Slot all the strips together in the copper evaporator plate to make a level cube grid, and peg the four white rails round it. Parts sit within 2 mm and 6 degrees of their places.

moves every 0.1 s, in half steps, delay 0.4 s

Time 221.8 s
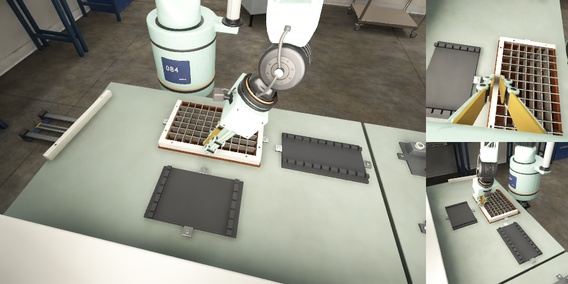C553 R501632347459591509522500598015e520443372

hold
hold
R498480501
R491460502500504500500
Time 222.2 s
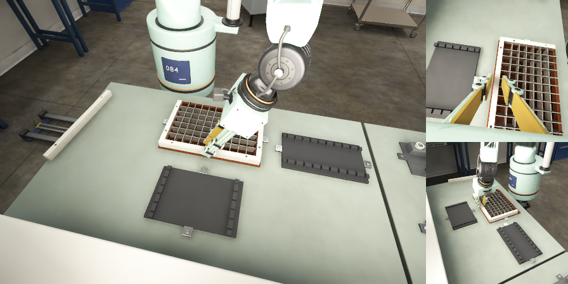C553 R501632347459591509522500598031e520443372

R465454510500514500500
R437466517500526500500
R416480523500536500500
R410490526501540502500
R408500525503540500500
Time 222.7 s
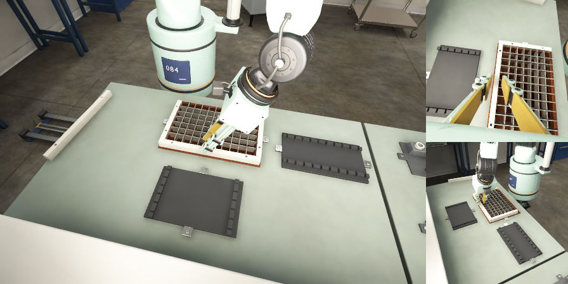C553 R499627348459591510524500597031e519440374

R409502527503538500500
R409500527501538502500
R410500526501538504500
R410500526501538504500
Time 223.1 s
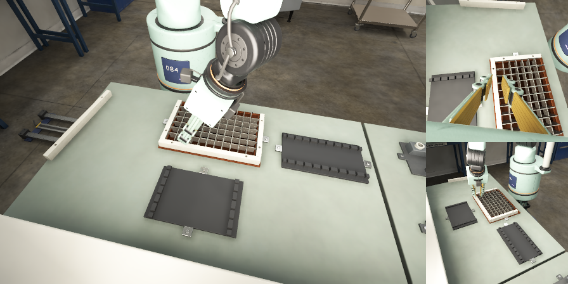C553 R482623352464591519547500588031e504435374

R410500526501538502500
R409500527501538502500
R408500525500536503500
R410500526501536504500
